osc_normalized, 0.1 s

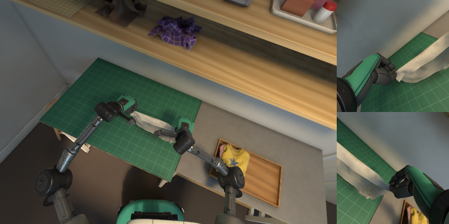R 531 -80 262, 15 -3 -99, 97 -21 15, 0, tips 15 46 121, 20 58 125, 4 55 124, -13 52 122, -27 54 109. L 619 158 256, 13 -7 -99, -89 42 -14, 0, tips 17 -46 122, 22 -57 125, 5 -53 124, -13 -50 121, -27 -52 110. Base. Camera 209 53 1007, 48 -9 -87, 2 -99 12

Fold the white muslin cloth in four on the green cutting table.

[-0.051, 0.027, 0.021, -0.001, 0.005, -0.044, 1.00, 0.000, 0.000, 0.000, 0.000, 0.000, 0.000, 0.000, 0.000, 0.000, 0.000, 0.000, 0.000, 0.000, 0.000, 0.000, -0.009, 0.008, 0.026, -0.005, -0.004, -0.053, 1.00, 0.000, 0.000, 0.000, 0.000, 0.000, 0.000, 0.000, 0.000, 0.000, 0.000, 0.000, 0.000, 0.000, 0.000, 0.000, 0.000, 0.000, 0.000]
